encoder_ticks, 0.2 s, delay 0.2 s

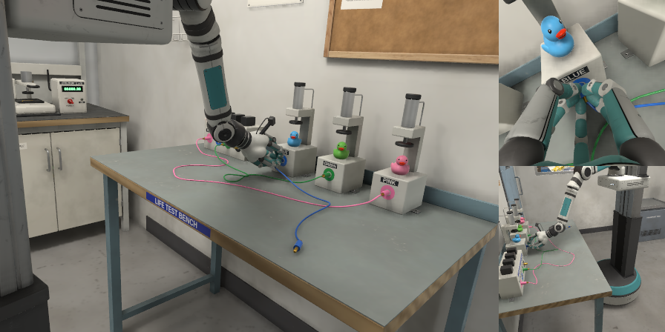R joints -19 92 60 -129 42 -38, 826 126 63, 86 -26 -45, -48 -10 -87, 13, tips 0 -13 145, 11 -4 144, 10 11 146, -11 12 146, -11 -3 144. Torso joints 895. Base. Camera -188 -505 358, 78 57 -27, 60 -79 7
1832,3091,2725,581,2527,1613,13,0,-13,145,11,-4,144,10,11,146,-11,12,146,-11,-3,144,895,0,0,2048

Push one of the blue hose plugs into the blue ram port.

1831,3088,2731,574,2533,1621,32,0,-23,146,21,-7,146,14,19,147,-14,19,147,-22,-6,146,895,0,0,2048
